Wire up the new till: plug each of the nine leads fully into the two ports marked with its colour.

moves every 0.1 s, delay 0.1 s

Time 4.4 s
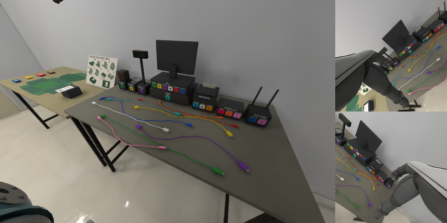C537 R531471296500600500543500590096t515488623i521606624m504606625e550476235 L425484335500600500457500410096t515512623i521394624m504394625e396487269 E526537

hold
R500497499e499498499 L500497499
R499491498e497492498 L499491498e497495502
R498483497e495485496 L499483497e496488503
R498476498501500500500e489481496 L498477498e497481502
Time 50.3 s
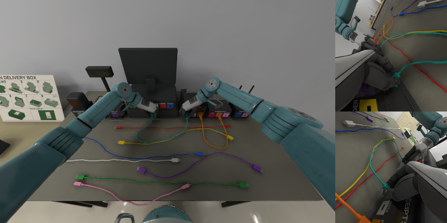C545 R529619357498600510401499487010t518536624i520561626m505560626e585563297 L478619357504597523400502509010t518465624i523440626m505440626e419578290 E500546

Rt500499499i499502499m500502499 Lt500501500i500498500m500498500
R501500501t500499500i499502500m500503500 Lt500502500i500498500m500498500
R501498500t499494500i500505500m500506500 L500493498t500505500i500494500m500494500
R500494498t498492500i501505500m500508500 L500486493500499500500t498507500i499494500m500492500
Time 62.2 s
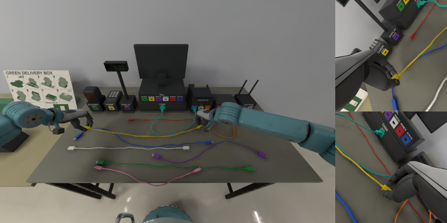C545 R545619341503600501467500594000t516542622i521553624m505556624e613563279 L402609332496600501471500404011t516468625i522441625m504443626e370561242 E500546

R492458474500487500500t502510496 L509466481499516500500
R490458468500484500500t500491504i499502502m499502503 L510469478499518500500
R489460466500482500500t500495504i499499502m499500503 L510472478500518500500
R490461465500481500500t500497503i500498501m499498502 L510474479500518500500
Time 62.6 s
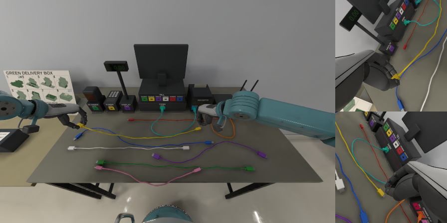C545 R541601330503600503449499586000t515541623i521553625m504554625e618555277 L406595324496600502450500413011t516468625i522441625m504443626e366548238 E500546

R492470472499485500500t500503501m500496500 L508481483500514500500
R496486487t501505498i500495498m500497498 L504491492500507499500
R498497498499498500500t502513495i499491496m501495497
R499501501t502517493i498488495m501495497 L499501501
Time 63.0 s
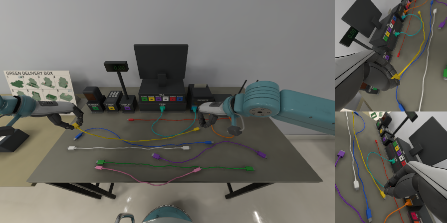C545 R539592321503600503435500576000t515541624i522551625m504550625e621550275 L408589319497600503437500422011t516468625i522441625m504443625e366533234 E500546

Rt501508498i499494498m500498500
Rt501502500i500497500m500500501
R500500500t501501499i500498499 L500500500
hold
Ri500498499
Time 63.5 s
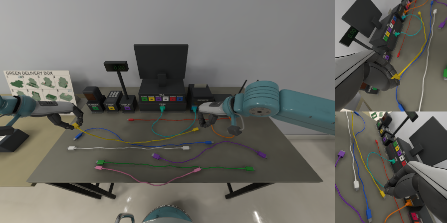C545 R539592321503600503435500576000t515541624i521551626m504550625e621550275 L408589319497600503437500422011t516468625i522441625m504443625e366534234 E500546

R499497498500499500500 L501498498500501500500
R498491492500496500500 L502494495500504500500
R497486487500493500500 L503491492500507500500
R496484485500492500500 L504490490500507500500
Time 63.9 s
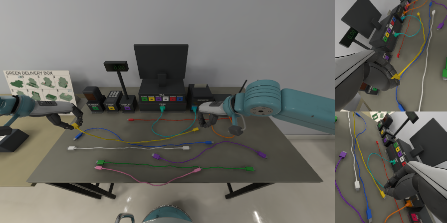C545 R538590320503600502433500574000t515541624i522551625m505550625e621549274 L409588318497600503435500424011t516468625i522441625m504443625e366532234 E500546

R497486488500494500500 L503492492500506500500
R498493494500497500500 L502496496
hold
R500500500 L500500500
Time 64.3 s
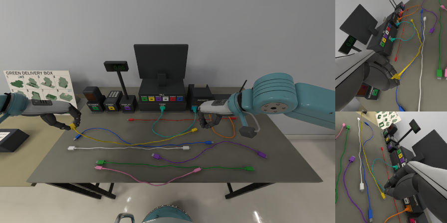C545 R537585315503600503427500568000t515541624i522551625m505550625e622547274 L410585315497600503429500429011t516468625i522441625m504443625e366528232 E500546

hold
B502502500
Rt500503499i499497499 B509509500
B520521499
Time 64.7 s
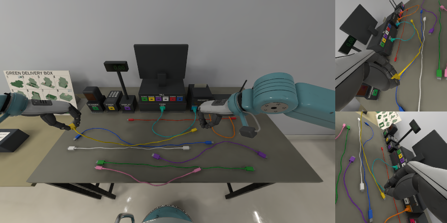C545 R537585315502600503427500568000t515541624i522551625m505550625e622547274 L410585315497600503429500429011t516468625i522441625m504443625e366528233 E500546

B530531499
B536536499
B536536499
B530531499
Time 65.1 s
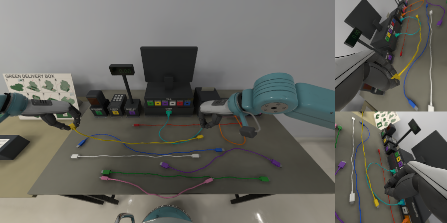C545 R537585315503600503427500568000t514541623i521551625m505550625e622547274 L410585315497600503429500429011t516468625i522441625m504443625e367528232 E500546

B521521500
B509509500
hold
hold
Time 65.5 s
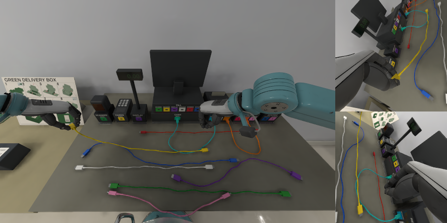C545 R537585315503600503427500568000t514541623i521551625m505550625e623547273 L410585314497600503429500429011t516468625i522441625m504443625e367528232 E500546

Ri500498499
hold
hold
Lt502479492i498514494
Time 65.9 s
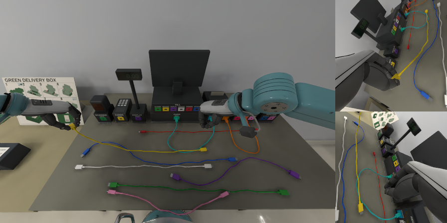C545 R537585315503600503427500568000t514541623i521551625m505550625e622547274 L410585315497600503429500429011t516468625i522441625m504443625e366528232 E500546

hold
hold
hold
hold
